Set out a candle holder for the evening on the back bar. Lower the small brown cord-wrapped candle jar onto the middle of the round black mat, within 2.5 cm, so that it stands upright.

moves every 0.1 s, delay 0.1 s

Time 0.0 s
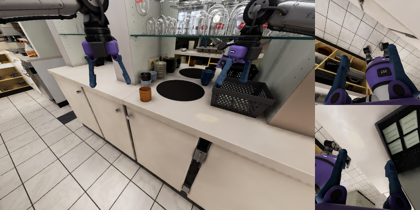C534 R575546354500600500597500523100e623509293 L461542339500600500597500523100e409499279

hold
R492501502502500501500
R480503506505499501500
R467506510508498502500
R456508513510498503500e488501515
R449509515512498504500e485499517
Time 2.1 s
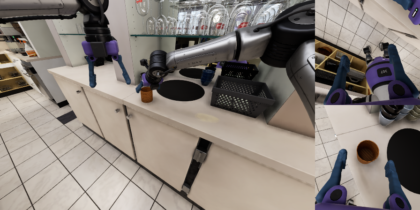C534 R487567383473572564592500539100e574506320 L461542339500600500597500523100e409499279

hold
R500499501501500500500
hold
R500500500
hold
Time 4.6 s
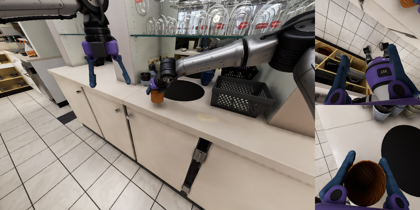C534 R496572387472571565592500539062e581509320 L461542339500600500597500523100e409499279

hold
hold
hold
R510500511500503500500
R520499523500505500500
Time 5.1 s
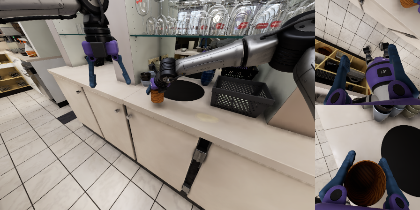C534 R497572389474571566593500537062e581509320 L461542339500600500597500523100e409499279

R528500532500507500500
R532500536500508500500
R534500538500508500500e509516505
R534499538500508500500e507517506
R535501538500509500500
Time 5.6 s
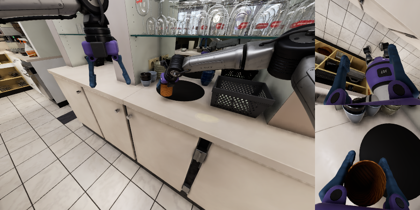C534 R514572408483571568597500524062e585516323 L461542339500600500597500523100e409499279

R534500538501509500500
R534500538501509500500
R534501538500509500500
R534503538500509500500
R532505536501508500500
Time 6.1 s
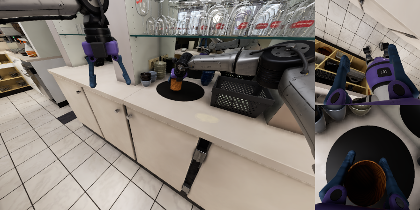C534 R531573428494571570600501509062e583522325 L461542339500600500597500523100e409499279

R524507527501506499500
R515508517500504499500
R506504508500502500500
hold
hold
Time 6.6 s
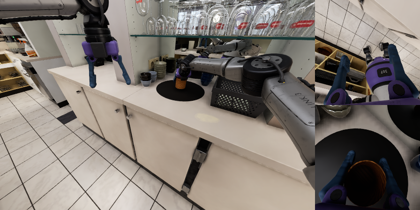C534 R541576439500571570600500500062e577530328 L461542339500600500597500523100e409499279

R500500500
R500500500
R499503500
R499508500
R500511500
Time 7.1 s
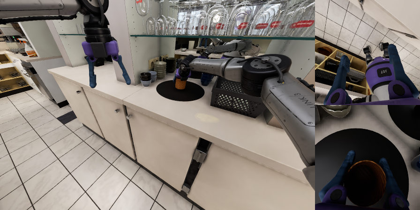C534 R541578439500571571600500500062e577530329 L461542339500600500597500523100e409499279

R500508500
R501504499
R500502499
hold
hold
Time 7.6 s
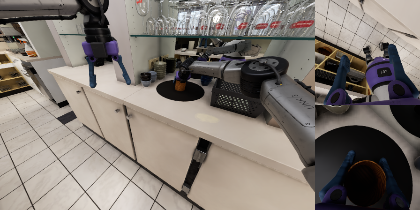C534 R541580439500571570600500500062e577531329 L461542339500600500597500523100e409499279

R500502500501501500538
hold
R500502500500500500500
hold
R500500500
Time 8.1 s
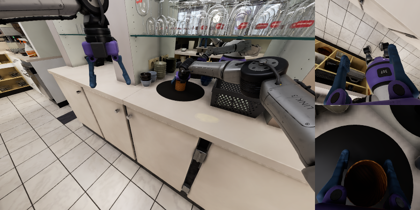C534 R541581439500571570600500500100e577532329 L461542339500600500597500523100e409499279

hold
R500495494
R500487484
R500479472
R500475461e530468482
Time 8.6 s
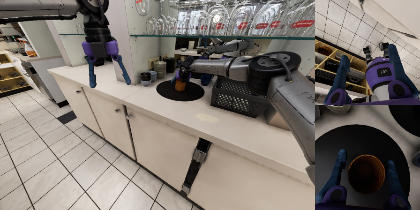C534 R541577434500571571600500500100e581528328 L461542339500600500597500523100e409499279

R499475454e532470479
R499477450e535482480
R500480454e532490482
R500485463e522491485
R500492476
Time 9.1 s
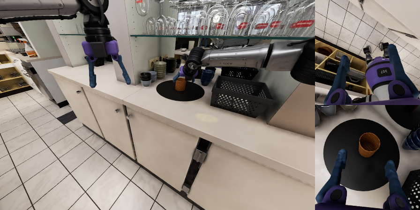C534 R541565409500570571600500500100e598516318 L461542339500600500597500523100e409499279

R500497489
hold
hold
hold
hold
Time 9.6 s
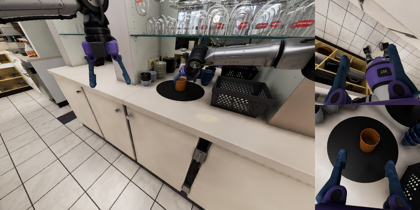C534 R541563405500571571600500500100e602514315 L461542339500600500597500523100e409499279

hold
hold
hold
hold
hold
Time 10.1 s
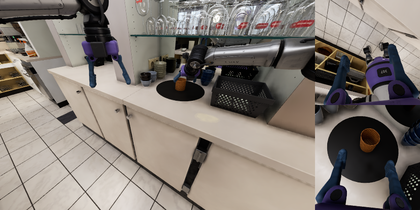C534 R541563405500571571600500500100e602514315 L461542339500600500597500523100e409499279

hold
hold
hold
hold
hold
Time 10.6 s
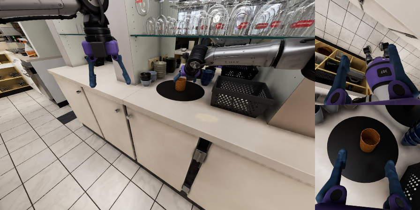C534 R541563405500571571600500500100e602514315 L461542339500600500597500523100e409499279

hold
hold
hold
hold
hold
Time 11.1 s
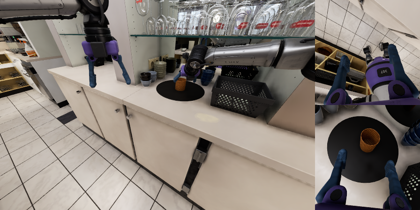C534 R541563405500571571600500500100e602514315 L461542339500600500597500523100e409499279

done
